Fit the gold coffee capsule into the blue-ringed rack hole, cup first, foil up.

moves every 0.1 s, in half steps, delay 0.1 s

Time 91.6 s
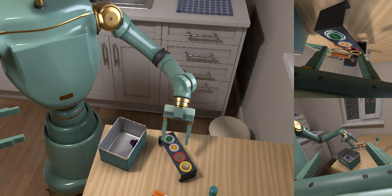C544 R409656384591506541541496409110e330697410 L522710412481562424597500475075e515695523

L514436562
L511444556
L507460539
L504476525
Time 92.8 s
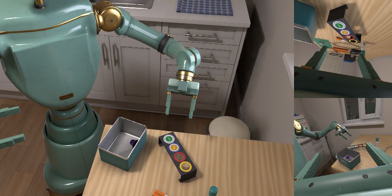C544 R409656384591506541541496409110e330697410 L525696426481562424597500475075e519688533

hold
hold
hold
hold
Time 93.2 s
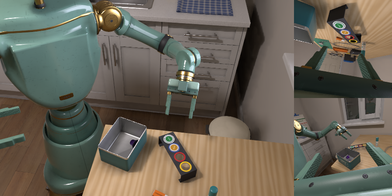C544 R409656384591506541541496409110e330697410 L525696426481562424597500475075e519688533

done
